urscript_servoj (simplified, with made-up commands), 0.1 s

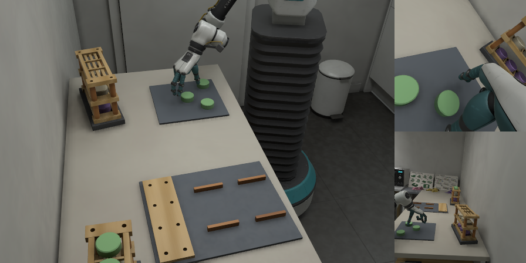R joints -4 33 123 6 -90 50, 396 -392 63, 0 0 -100, 79 -61 0, 96, tips 15 -12 123, 24 102 126, 6 107 126, -10 40 66, -21 39 59. Torso joints 401. Base. Camera 1764 -183 912, -79 -10 -61, -13 99 1
servoj([-0.0699, 0.5685, 2.1553, 0.0967, -1.5786, 0.8699])
rq_move(0)
set_thumb([0.015, -0.012, 0.123])
set_index([0.024, 0.102, 0.126])
set_middle([0.006, 0.107, 0.126])
set_ring([-0.010, 0.040, 0.066])
set_little([-0.021, 0.039, 0.059])
set_torso([0.401])
set_base([0.000, 0.000, 0.0000])

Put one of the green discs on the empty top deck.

servoj([-0.0641, 0.5672, 2.1479, 0.0974, -1.5764, 0.8664])
set_thumb([0.015, -0.012, 0.124])
set_index([0.024, 0.106, 0.124])
set_middle([0.006, 0.107, 0.125])
set_base([0.000, 0.000, -0.0001])
